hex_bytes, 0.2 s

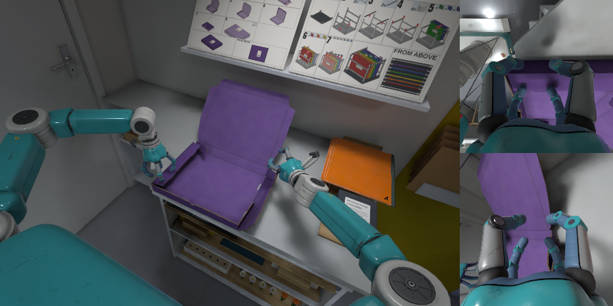R 211 553 592, -18 32 93, 6 95 -31, 46, tips 0 -30 123, 30 0 123, 0 30 123, -30 0 123. L -216 625 579, 12 99 -6, -31 10 95, 56, tips 0 35 123, 34 0 123, 0 -34 123, -36 0 123. Base. Camera 678, 4 67 74, 100 -6 0

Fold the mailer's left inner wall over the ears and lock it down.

92180E9128F96CA5C5A1E8008008008008008008008008008008008008008008008008008008DE800800800800800800800800800800800800800800800
